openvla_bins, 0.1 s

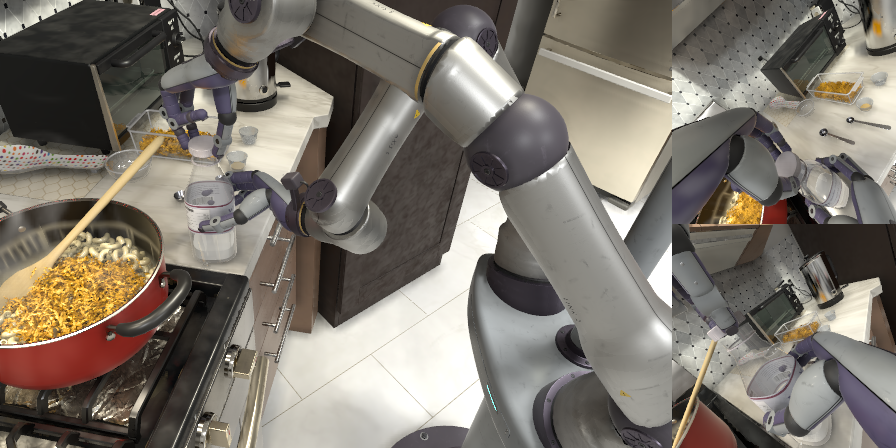R -200 -23 782, -95 30 10, -12 -64 76, 61, tips 17 13 137, 26 90 138, 5 91 138, -15 90 134. L -189 -117 705, -12 79 61, 86 39 -34, 33, tips 17 -27 137, 25 -76 137, 5 -76 139, -11 -27 70. Camera 579, 6 -77 -64

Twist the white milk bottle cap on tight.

129 128 129 129 118 120 111 128 128 128 128 128 128 128 128 128 128 128 128 130 128 129 130 118 121 42 128 131 130 128 127 129 127 127 129 128 128 128
